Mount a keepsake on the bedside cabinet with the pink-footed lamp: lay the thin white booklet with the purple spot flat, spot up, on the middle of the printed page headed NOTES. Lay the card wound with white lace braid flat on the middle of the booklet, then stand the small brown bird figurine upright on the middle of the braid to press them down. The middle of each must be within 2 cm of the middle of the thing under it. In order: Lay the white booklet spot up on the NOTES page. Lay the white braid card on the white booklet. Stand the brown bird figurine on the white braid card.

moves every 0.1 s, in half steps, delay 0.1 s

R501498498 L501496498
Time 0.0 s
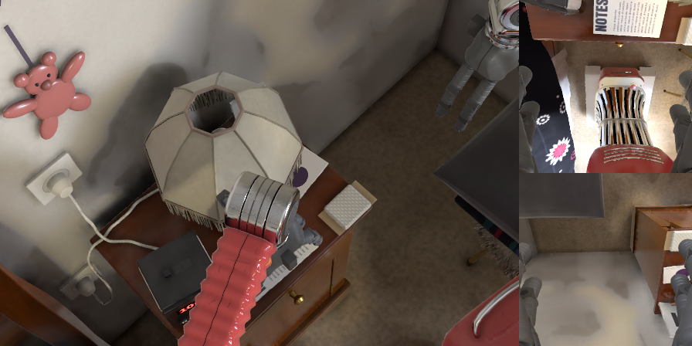C566 R573752396500600500427500431126t518426647i518574647m482574647r482426647e645731392 L490760329500600500573500569126t518574647i518426647m482426647r482574647e466720253

R493504499500494503500t500504500i500496500m500496500r500504500 L500496497
R482512500499486507500t500507500i500493500m500493500r500507500 L497496495
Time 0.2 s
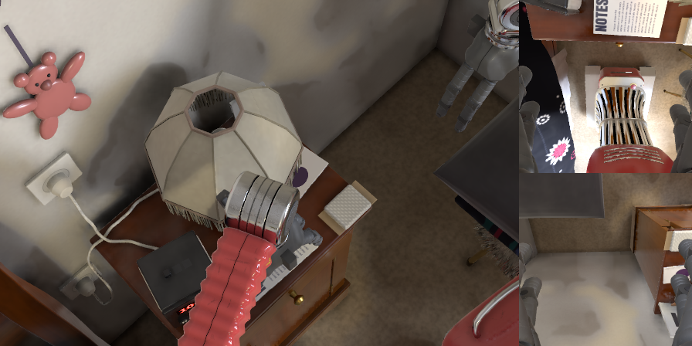C566 R572752396499600500429499430126t518427647i518573647m482573647r482427647e645731392 L490759329500600500573500569126t518574647i518426647m482426647r482574647e466720253

R465524501500474513500t500510500i500491500m500491500r500509500 L492498488
R446538501500462516500t500510500i500490500m500490500r500510500 L486496483
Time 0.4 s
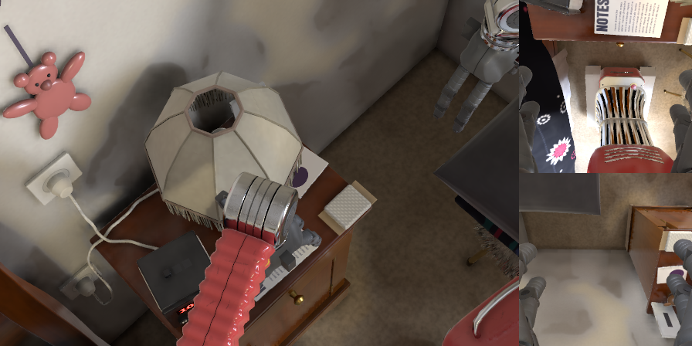C566 R568755397495600499435496424117t518434647i518566647m482566647r482434647e644733393 L489759328500600500573500569126t518574647i518426647m482426647r482574647e465720252

R435548502500454518500t500508500i500490500m500490500r500510500 L480494475
R432550502500450521500t500506500i500490500m500490500r500511500 L475494471
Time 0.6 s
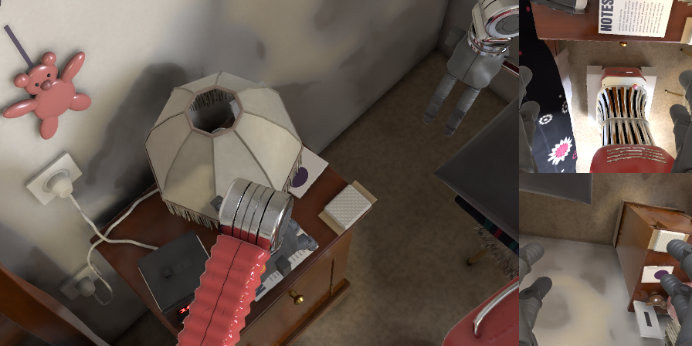C566 R561760397489599498449493414104t518440647i518560647m482560647r482440647e642735395 L487759325500600500573500569126t518574647i518426647m482426647r482574647e464721250

R432550502499450523500t500505500i500489500m500489500r500511500 L471494467
R431550501498450524500t500506500i500489500m500489500r500511500 L468494464
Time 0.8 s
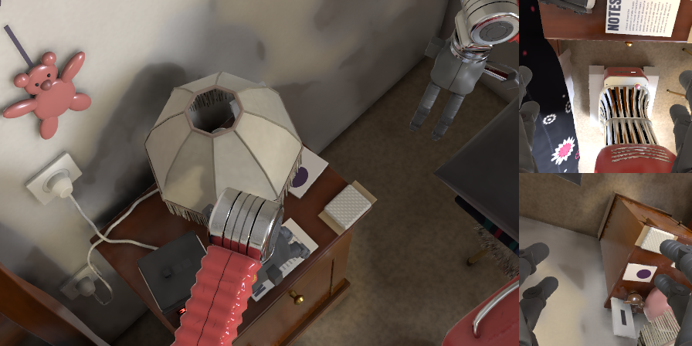C566 R553766397482598495467489406094t518443647i518554647m482554647r482447647e640739397 L484759322500600500573500569126t518574647i518426647m482426647r482574647e462722246

R431552501499450523500t500507500i500496500m500496500r500504500e480528514 L467494461
R431552501499450523500t500508500i500496500m500496500r500504500 L466494460
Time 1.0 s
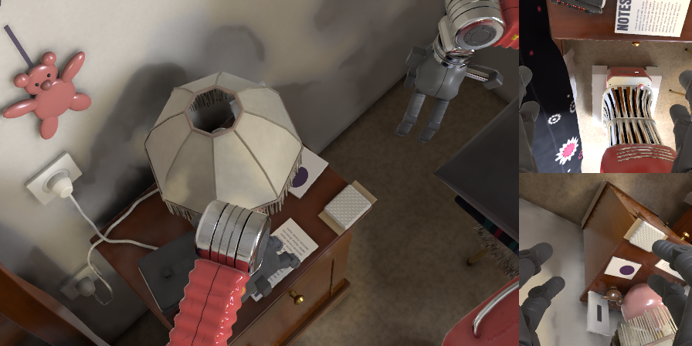C566 R547770397477597491481486403086t518446647i518549647m482549647r482452647e639741398 L481759319500600500573500569126t518574647i518426647m482426647r482574647e462723244

R430550498500450524500t500499500i500495500m500495500r500505500 L463494457e491508458
R432550497499450523500t500509500i500478498m500478498r500522498 L464494459
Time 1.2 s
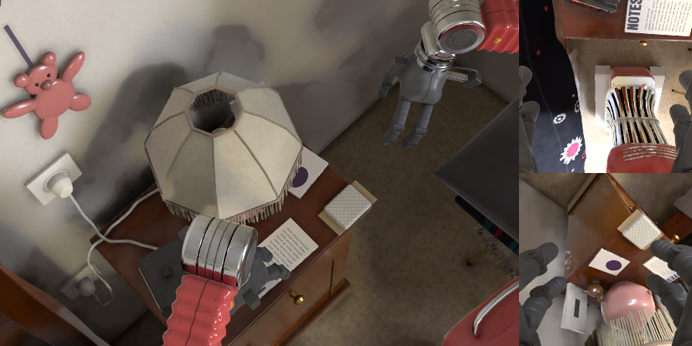C566 R537778397470594484506485401080t518451647i518546647m482546647r482454647e634745400 L476758314500600500573500569126t518574647i518426647m482426647r482574647e460725237

R432550497499450523500t500499500i500499500m500499500r500500499 L467492458
R429552497499450523500t500503500i500505500m500505500 L466494460
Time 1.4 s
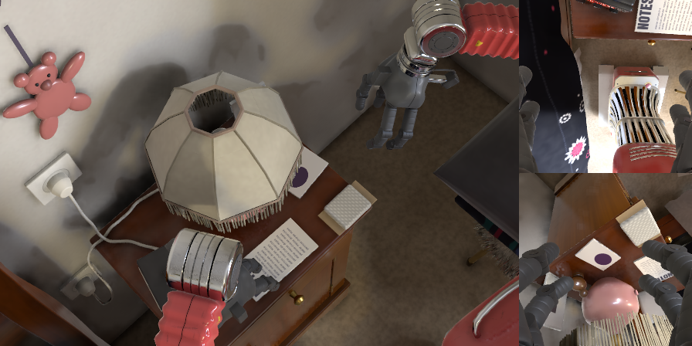C566 R530783397466591477526486404066t518454647i518536646m482536646r482464646e629749402 L472758309500600500573500569126t518574647i518426647m482426647r482574647e459726233

R430552498499450523500t500502499i500508500m500508500r500491500 L468496464
R430552495500450524500t500501499i500505499m500505499r500495500 L471494467
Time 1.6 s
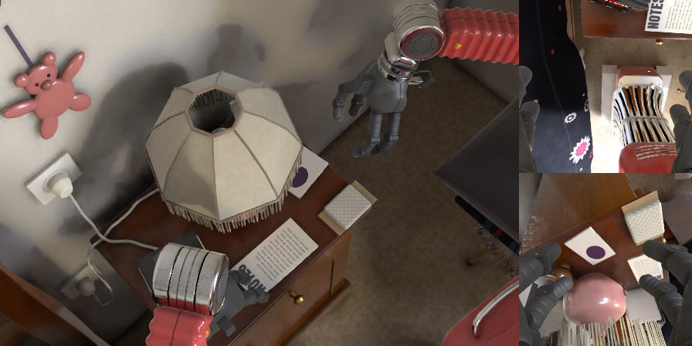C566 R524788397464589472540488409074t518453647i518543647m482543647r482457646e626752403 L469758306500600500573500569126t518574647i518426647m482426647r482574647e458727231

R430552492500450524500i500502500m500502500 L475494471
R433548492500452521500t500499500i500502500 L480494475
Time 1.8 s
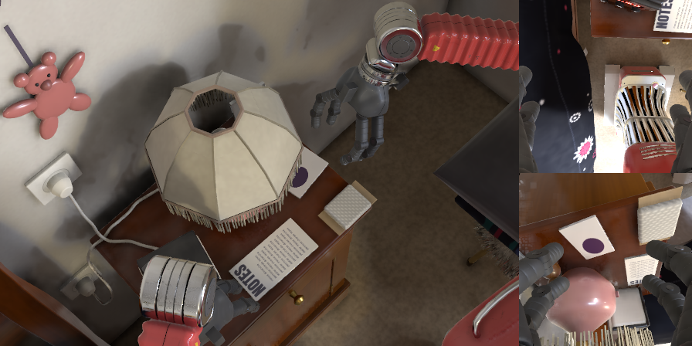C566 R514795396462585463561493421075t518454646i518545646m482545646r482454646e616759404 L465757302500600500573500569126t518574647i518426647m482426647r482574647e457729227

R446540496500460518500m500501500 L484496481
R459530496500470516500 L490496487e502498489
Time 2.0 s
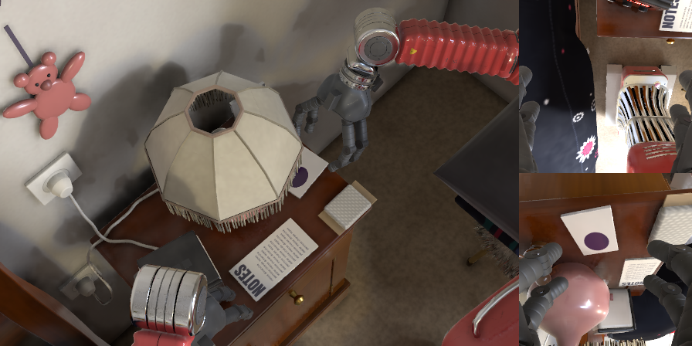C566 R508800395463582457573497432076t518454646i518546647m482546647r482454646e609763404 L463757300500600500573500569126t518574647i518426647m482426647r482574647e457730225

R477516496501482508500 L495496493
hold
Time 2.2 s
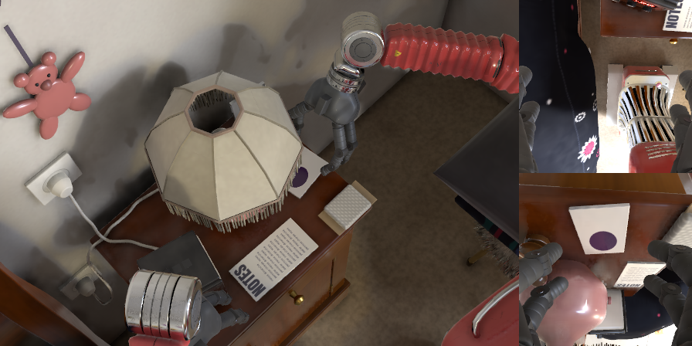C566 R505802395464581454578499437076t518454646i518546647m482546647r482454646e606765403 L463757300500600500573500569126t518574647i518426647m482426647r482574647e457729224

hold
R502496501
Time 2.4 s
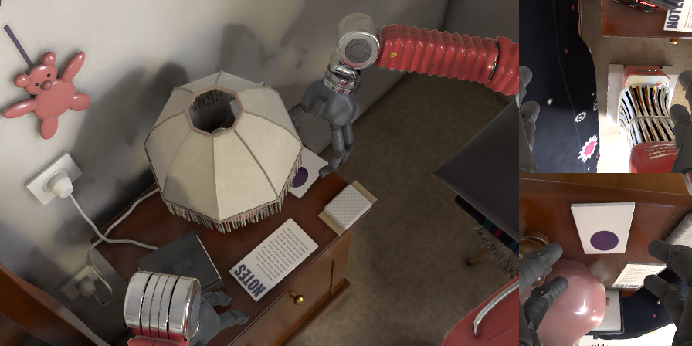C566 R505802394464581454578500438076t518454646i518546647m482546646r482454646e605765403 L463757300500600500573500569126t518574647i518426647m482426647r482574647e457729224

hold
hold
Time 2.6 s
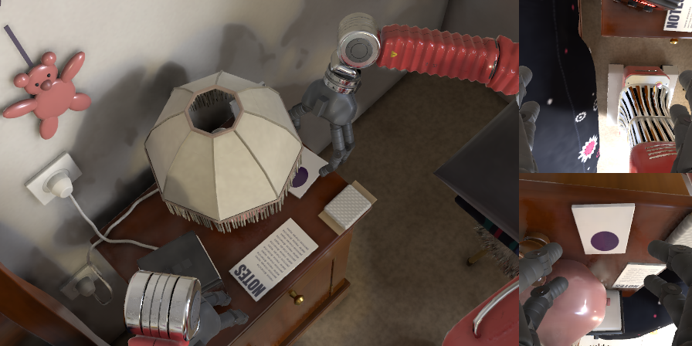C566 R505802395464581454578500438076t518454646i518546647m482546646r482454646e605765403 L463757300500600500573500569126t518574647i518426647m482426647r482574647e457729224

hold
hold
